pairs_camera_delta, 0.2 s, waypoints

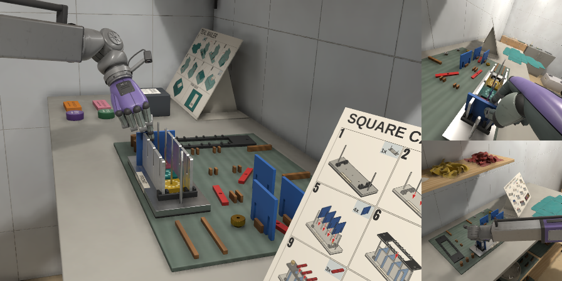R -142 -15 1073, 27 88 40, 33 30 -89, 0, tips 16 43 122, 16 63 122, 7 35 73, -8 29 65, -17 30 57. Base. Camera 1229, 4 -95 -32

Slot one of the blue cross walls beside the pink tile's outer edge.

position x=+0 y=+0 z=+0 grip=+3 thumb thumb_x=-1 thumb_y=-12 thumb_z=-1 index index_x=-1 index_y=+6 index_z=+0 middle middle_x=+0 middle_y=+1 middle_z=+3 ring ring_x=-1 ring_y=+1 ring_z=+6 little little_x=+0 little_y=+0 little_z=+3 | base forward=+0 left=+0 turn_left=+0.0
